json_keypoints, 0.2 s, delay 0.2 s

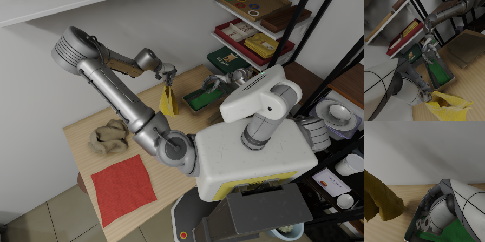R 659 -57 182, -33 66 -67, 89 45 0, 29, tips 15 28 134, 25 74 136, 7 73 135, -11 74 131. L 595 183 338, 5 3 -100, -46 89 0, 0, tips 17 -40 136, 25 -53 135, 6 -53 136, -12 -51 132. Base. Camera -163 246 1087, 55 -10 -83, -16 -99 2
{"right": {"points": [698.8, -137.0, 261.9, 636.5, -68.4, 181.7, 680.7, -46.1, 181.6], "thumb": [14.8, 27.8, 134.2], "index": [25.2, 73.6, 135.7], "middle": [6.5, 73.4, 135.2], "ring": [-11.3, 74.1, 131.1]}, "left": {"points": [588.9, 179.5, 458.1, 590.8, 191.7, 338.3, 600.0, 174.0, 338.3], "thumb": [16.6, -39.7, 135.5], "index": [25.3, -52.8, 135.2], "middle": [6.1, -52.9, 136.1], "ring": [-11.5, -51.1, 131.6]}, "base": [0.0, 0.0, 0.000]}

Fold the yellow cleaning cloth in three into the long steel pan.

{"right": {"points": [705.8, -150.5, 244.5, 639.9, -70.9, 178.5, 684.5, -49.5, 178.5], "thumb": [14.5, 27.8, 134.2], "index": [25.1, 73.6, 135.7], "ring": [-11.2, 74.1, 131.1]}, "left": {"points": [593.3, 152.8, 505.5, 590.7, 162.7, 385.5, 599.9, 145.0, 385.5], "thumb": [18.6, -56.0, 130.6], "index": [22.8, -44.2, 132.4], "middle": [5.8, -48.7, 134.1]}, "base": [0.1, 0.0, 0.000]}
